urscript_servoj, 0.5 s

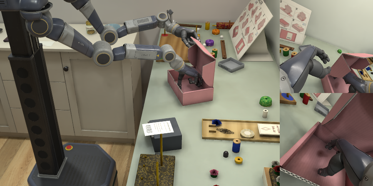R joints -23 56 7 22 -4 -41 -3, 679 47 18, 1 0 -100, 92 39 1, 79, tips 15 1 124, 24 94 125, 6 97 125, -10 41 66, -22 39 59. L joints 10 37 13 58 54 -58 1, 690 200 165, 28 -84 -47, -95 -30 -3, 16, tips 14 -32 123, 23 -63 125, 7 -63 124, -10 -43 56, -22 -42 51. Torso joints 650. Base. Camera 701 -1520 978, -14 83 -54, 99 14 -4
servoj([-0.4061, 0.9784, 0.1210, 0.3906, -0.0707, -0.7126, -0.0550]) # right
rq_move(45) # right
set_thumb([0.015, 0.001, 0.124]) # right
set_index([0.024, 0.094, 0.125]) # right
set_middle([0.006, 0.097, 0.125]) # right
set_ring([-0.010, 0.041, 0.066]) # right
set_little([-0.022, 0.039, 0.059]) # right
servoj([0.1791, 0.6515, 0.2211, 1.0187, 0.9404, -1.0051, 0.0203]) # left
rq_move(214) # left
set_thumb([0.014, -0.032, 0.123]) # left
set_index([0.023, -0.063, 0.125]) # left
set_middle([0.007, -0.063, 0.124]) # left
set_ring([-0.010, -0.043, 0.056]) # left
set_little([-0.022, -0.042, 0.051]) # left
set_torso([0.650])
set_base([0.000, 0.000, 0.0000])

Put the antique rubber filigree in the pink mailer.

servoj([-0.4045, 0.8802, 0.1743, 0.9044, 0.0083, -1.1417, -0.2427]) # right
rq_move(42) # right
set_thumb([0.015, 0.000, 0.124]) # right
set_index([0.023, 0.093, 0.125]) # right
set_middle([0.007, 0.094, 0.125]) # right
set_little([-0.021, 0.039, 0.059]) # right
servoj([0.3127, 0.5465, 0.1813, 1.2859, 0.8614, -1.2467, -0.0843]) # left
rq_move(125) # left
set_thumb([0.015, -0.015, 0.124]) # left
set_index([0.024, -0.079, 0.125]) # left
set_middle([0.006, -0.079, 0.125]) # left
set_ring([-0.010, -0.040, 0.066]) # left
set_little([-0.021, -0.039, 0.060]) # left
set_base([0.000, 0.000, 0.0001])
